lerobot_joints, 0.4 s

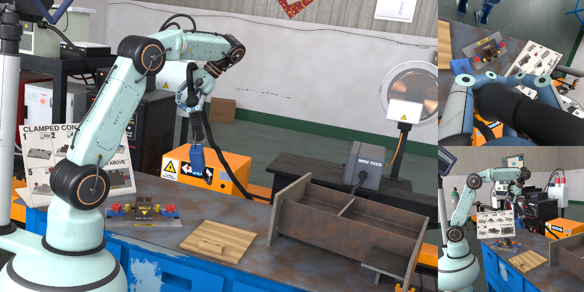R joints 24 17 70 27 113 -93, 418 -71 1330, -21 52 -83, 33 84 44, 3, tips 0 -15 131, 5 -5 133, -5 -4 133. Torso joints 322. Base. Camera -960 -701 1624, 91 32 -26, 36 -93 13
{"j1.pos": 24.0, "j2.pos": 17.4, "j3.pos": 69.8, "j4.pos": 26.5, "j5.pos": 113.0, "j6.pos": -93.0, "grip.pos": 2, "thumb_x.pos": 0.0, "thumb_y.pos": -15.2, "thumb_z.pos": 131.1, "index_x.pos": 5.1, "index_y.pos": -4.7, "index_z.pos": 133.0, "middle_x.pos": -4.5, "middle_y.pos": -3.5, "middle_z.pos": 133.5, "t1.pos": 321.9, "forward.pos": 0.0, "left.pos": 0.0, "turn_left.pos": 0.0}

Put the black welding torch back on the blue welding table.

{"j1.pos": 24.0, "j2.pos": 15.6, "j3.pos": 70.7, "j4.pos": 25.8, "j5.pos": 111.2, "j6.pos": -94.0, "grip.pos": 10, "thumb_x.pos": 0.0, "thumb_y.pos": -3.7, "thumb_z.pos": 122.8, "index_x.pos": -17.9, "index_y.pos": -10.9, "index_z.pos": 112.2, "middle_x.pos": 18.3, "middle_y.pos": -10.7, "middle_z.pos": 112.7, "t1.pos": 322.4, "forward.pos": 14.1, "left.pos": 10.6, "turn_left.pos": 0.0}
